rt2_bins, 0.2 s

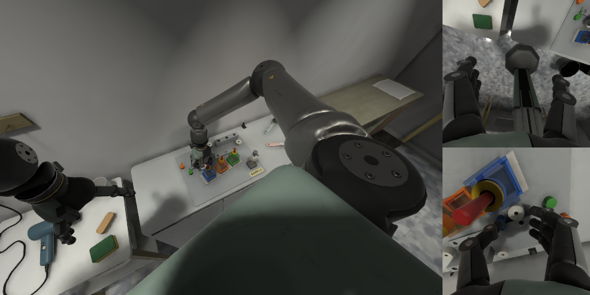R 517 -249 76, 3 0 -100, 45 89 2, 46, tips 0 -33 145, 23 31 146, 0 31 147, -23 31 146. L 392 124 382, 0 0 -100, 0 -100 0, 126, tips 0 76 145, 23 -74 147, 0 -74 147, -23 -74 147. Base. Head -39 53. Camera 114 -47 800, 46 -38 -80, -63 -78 0

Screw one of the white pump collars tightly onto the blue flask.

0 127 128 118 128 128 128 161 128 128 128 128 128 128 128 128 128 128 128 128 128 128 128 128 128 128 0 128 128 128 128 128 128 128 128 128 128 128 128 128 128 128 128 128
